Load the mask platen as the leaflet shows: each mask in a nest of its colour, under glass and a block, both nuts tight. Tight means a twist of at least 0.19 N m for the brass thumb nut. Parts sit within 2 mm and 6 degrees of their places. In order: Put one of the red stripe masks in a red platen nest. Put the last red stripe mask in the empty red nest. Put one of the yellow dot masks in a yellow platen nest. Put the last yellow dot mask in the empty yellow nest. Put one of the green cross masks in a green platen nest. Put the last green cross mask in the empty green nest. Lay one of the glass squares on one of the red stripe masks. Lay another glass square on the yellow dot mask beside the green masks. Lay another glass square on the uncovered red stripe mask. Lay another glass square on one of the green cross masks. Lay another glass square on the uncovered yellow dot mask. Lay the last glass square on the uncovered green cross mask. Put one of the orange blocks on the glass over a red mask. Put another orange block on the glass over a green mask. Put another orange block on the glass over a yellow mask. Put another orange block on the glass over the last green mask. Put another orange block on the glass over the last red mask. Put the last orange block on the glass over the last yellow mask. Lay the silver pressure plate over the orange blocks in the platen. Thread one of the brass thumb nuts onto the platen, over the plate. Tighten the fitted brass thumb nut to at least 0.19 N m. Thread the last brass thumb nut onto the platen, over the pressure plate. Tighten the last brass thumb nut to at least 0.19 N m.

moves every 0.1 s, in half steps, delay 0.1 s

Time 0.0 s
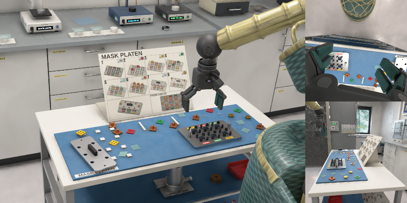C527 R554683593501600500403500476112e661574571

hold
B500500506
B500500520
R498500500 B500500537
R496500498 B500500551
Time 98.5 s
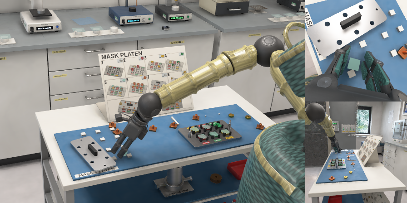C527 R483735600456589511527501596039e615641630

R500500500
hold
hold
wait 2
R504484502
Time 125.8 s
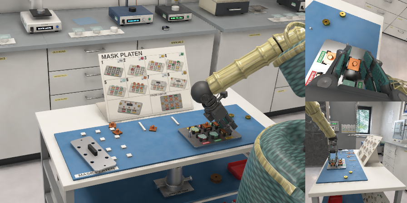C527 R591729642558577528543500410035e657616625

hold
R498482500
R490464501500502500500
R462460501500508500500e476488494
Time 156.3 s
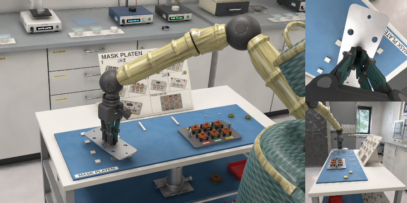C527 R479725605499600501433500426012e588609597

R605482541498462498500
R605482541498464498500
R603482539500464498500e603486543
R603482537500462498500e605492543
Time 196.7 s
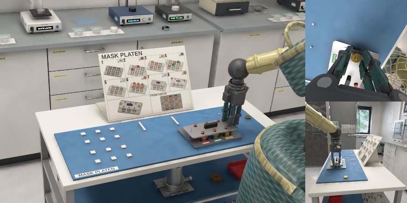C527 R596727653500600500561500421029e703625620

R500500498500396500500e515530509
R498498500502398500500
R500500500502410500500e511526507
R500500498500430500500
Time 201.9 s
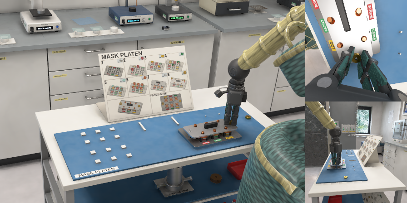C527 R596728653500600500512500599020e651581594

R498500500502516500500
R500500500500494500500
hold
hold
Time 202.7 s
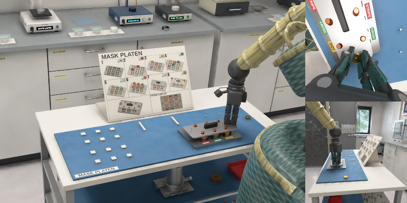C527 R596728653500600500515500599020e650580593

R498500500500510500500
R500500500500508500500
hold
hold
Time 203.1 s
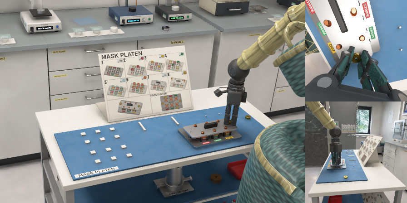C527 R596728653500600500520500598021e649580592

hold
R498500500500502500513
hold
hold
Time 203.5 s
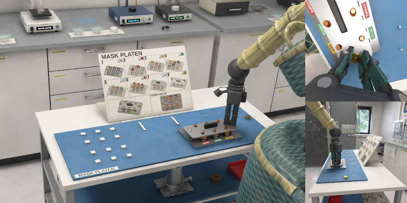C527 R596728653500600500521500598031e649580592

hold
hold
hold
R500480498e514494493
R502464500500498500500
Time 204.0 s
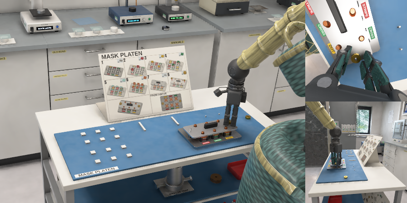C527 R596727653501600499522500598034e648580592

R506466506500480500500
R511480511500462500512
R515492517500448500500e557516520
R517496519500440500500e564524528
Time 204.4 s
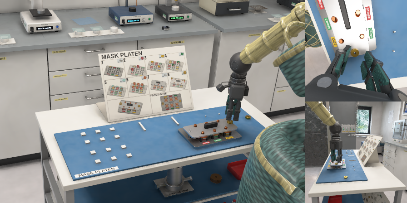C527 R598721655500600500502500600044e655579591

R517496519500438500500e564528528
R517498519500438500500e560530526
R517502519502438500500e558530526
R517502519502438500500e556532526
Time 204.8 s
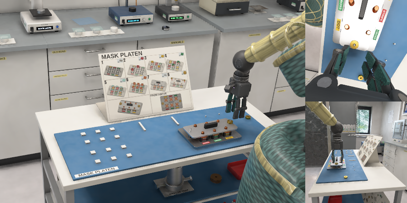C527 R601721659500600500456500590046e669585597

R517500519500438500500e556534524
R517502519500438500500e554536524
R515504519502438500500e550538523
R517504517502438498500e548538521
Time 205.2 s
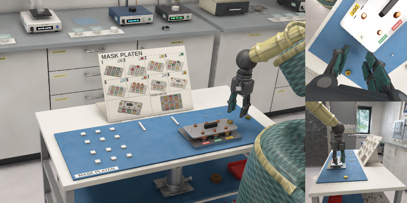C527 R605721663500600500420500560046e681592603

R517504517500438500500
R517504519500438500500
R517504519500440500500e539538517
R515504519500440500500e541540517
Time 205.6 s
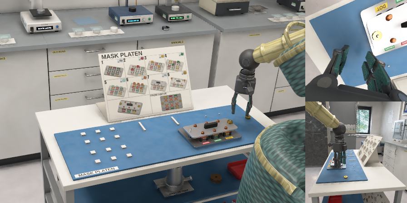C527 R609722667500600500401500517046e692600607

R515506517502438500500e539538515
R517506517502438500500e535536514
R517506519500438500500e533538514
R515504519500438500500e531536512
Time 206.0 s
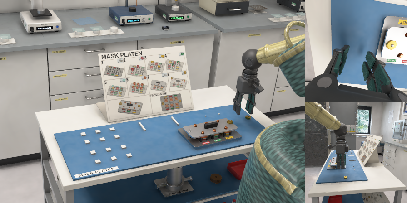C527 R613724672500600500404500471046e700609611

R515508517502438500500e527534510
R515508517502438500500e527534510
R515506517500438500500e525534510
R517508517500438498500e523532508
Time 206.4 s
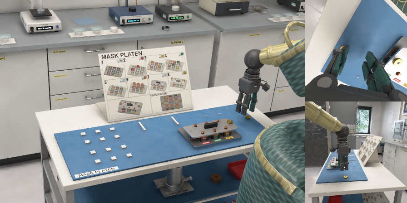C527 R616725676499600500428500430046e707617613

R517510517502438498500e521532509
R515510517502438500500e521532509
R515510517500438500500e518528507
R513510515500440500500e517528507
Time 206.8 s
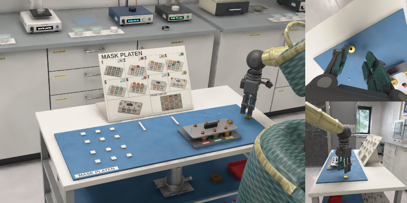C527 R620727680500600500468500405046e711624615

R511512511500448500500e512522505
R509510509502460500500e510520505
R504510506502476500500e506514504
R502510504500490500500
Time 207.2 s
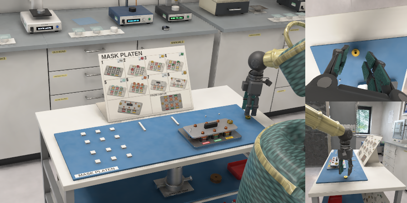C527 R622730682500600500503500400046e714629617

R502506502
hold
hold
hold
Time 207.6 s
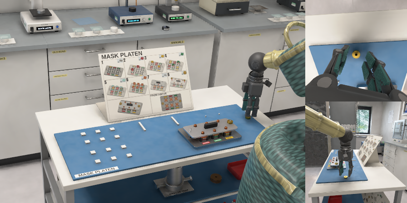C527 R623731683500600500505500400046e714630617

R498512498502498500489
R498524498502498498500
R500526498
R500520500
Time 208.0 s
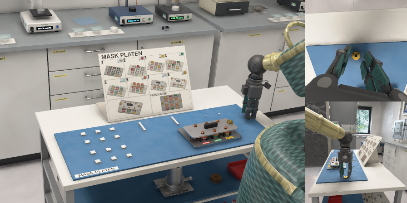C527 R623735683501600500506500400035e713631618

R500514500
R498508500
R498504498
hold
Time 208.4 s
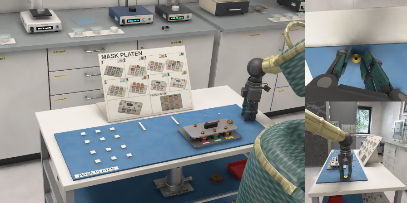C527 R623738683501600500506500400035e713631619

hold
R500498500500500500477
hold
hold
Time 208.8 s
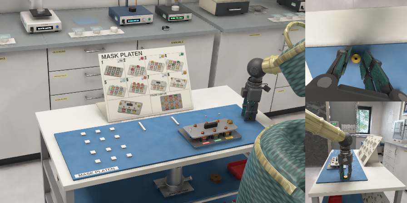C527 R623738683501600500506500400027e713631619

hold
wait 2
R496480496
R489462493
R470452478500492500500e496484494
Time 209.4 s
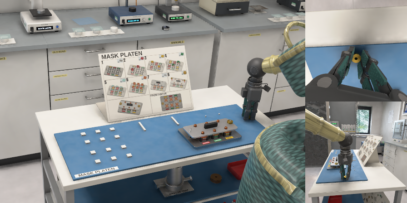C527 R623736683501600500506500400020e713631618

R447454461500482500500e484480499
R426460449500478500500e468472502
R416464442500476500500e458470505
R411468436498474500500e452472507
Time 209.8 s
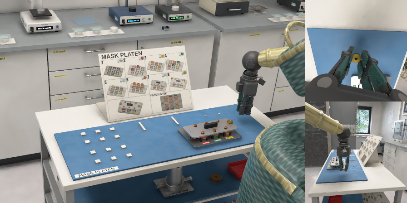C527 R613727675500600501517501401020e709626617

R410472438498474500500e449474509
R409478436500474500500e445476510
R409480436500474502500e441476510
R409482436498476502500e437478510
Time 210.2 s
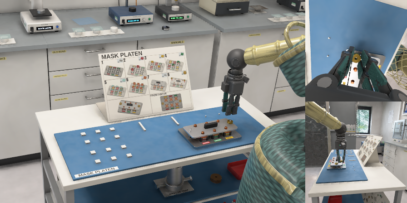C527 R594721662501600501536500407020e697619619

R407484436498476502500e433480511
R407490436500474500500e429484511
R410492438500474500500e426486509
R418496441498476502500e432490509
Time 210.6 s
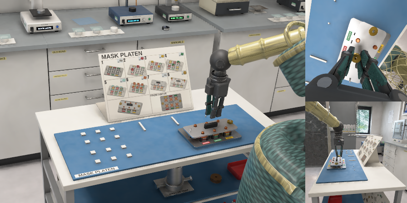C527 R574718648501600501553500415020e682614621

R426500449498480502500e438494508
R439506458500484502500e444498508
R450510465500486500500e452502507
R464516474500490500500
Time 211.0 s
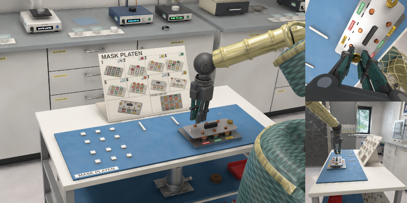C527 R556718635500600501566500425020e665613623

R477520484
R489516491
R496510496
R500506500
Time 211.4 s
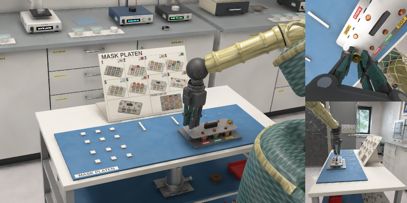C527 R552721632501600500569500427020e661613623

hold
hold
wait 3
R498504500
R498506498
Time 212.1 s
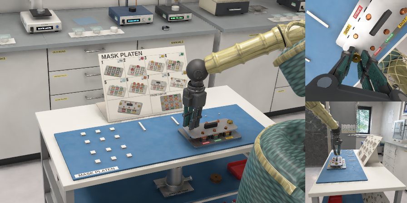C527 R552722632500600500569500427020e661613624

R500506498
R500504500
R500504500
R500506500
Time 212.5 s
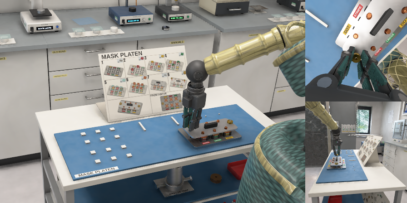C527 R552724632500600500569500427020e661614624

R500508500
R500508500
R500508498
R500508498
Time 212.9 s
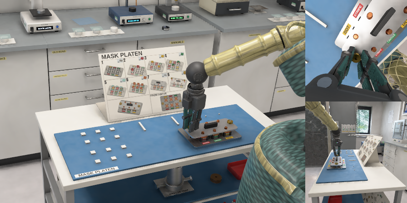C527 R552725632500600500569500427020e660614624

R498506500
hold
hold
hold
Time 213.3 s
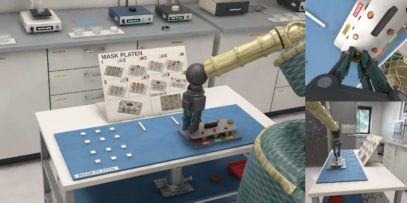C527 R552727632500600500569500427020e660615625

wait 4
R500500498500526502500
R500500498500556502500
R500500498498580500500e481468479
R498500498498596500500
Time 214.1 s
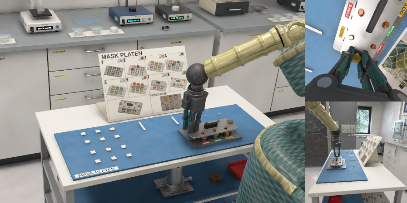C527 R552727632500600500546500411020e658612623

R498500498500602500500e470458470
R498500498500604500500
R498500498498604500500
R498500498498606500500e457452459
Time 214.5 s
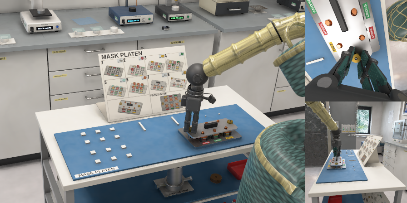C527 R552727632500600500471500404020e652603616

R498500498498606500500
R498500498498604500500e453456453
R498500498500604500500
R498500498500604500500e444460448
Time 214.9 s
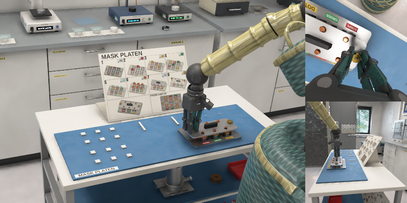C527 R552727632500600500412500453020e642593606

R498500498500606500500
R498500498498604500500
R498500498498604500500e438470444
R498500498500604500500
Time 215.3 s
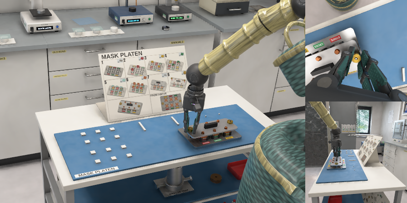C527 R552727632500600500405500530020e630584594

R498500498500604500500e434478442
R498500498500602500500
R498500500500588500500
R498498500500566500500e457494463
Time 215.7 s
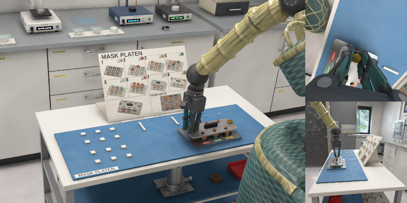C527 R552727632499600500453500588020e616579582

R498498500500536500500
hold
hold
R498500500500498500510
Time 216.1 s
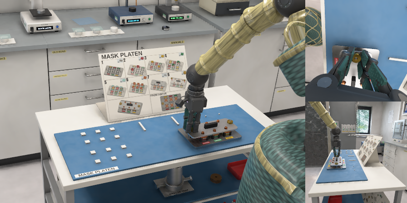C527 R552727632500600500475500597020e610579577

hold
hold
R500500498
R502498498500496500500
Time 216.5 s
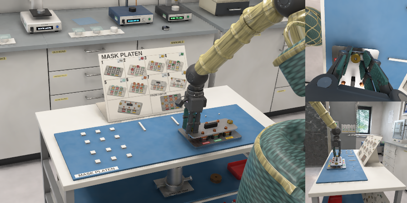C527 R552727632500600500474500597030e610579577

R500498500500474500500
R500500500500448498500
R502502500500424498500e549510545
R500502498500406500500
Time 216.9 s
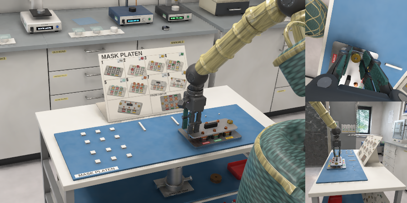C527 R552727632500600500442500582030e617580582

R500500500500400500500
R500500500500398500500e566524560
R498500500500398500500
R500500500502398500500e564534558
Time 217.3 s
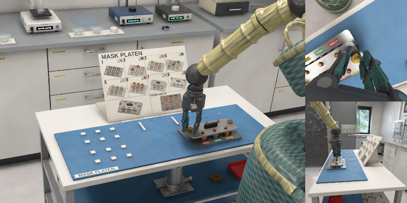C527 R552727632500600500404500528030e627583592

R500500500502398500500
R500500500500400500500
R500500500500400500500e554544554
R500500500500398500500
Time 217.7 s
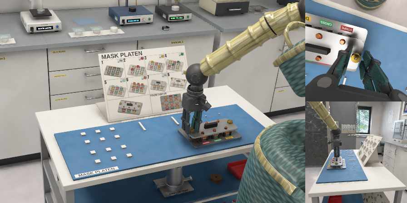C527 R552727632500600500412500453030e640591604

R500502500500398500500e547548547
R500502498500398500500
R498500498502398500500e541548541
R500500498502398500500
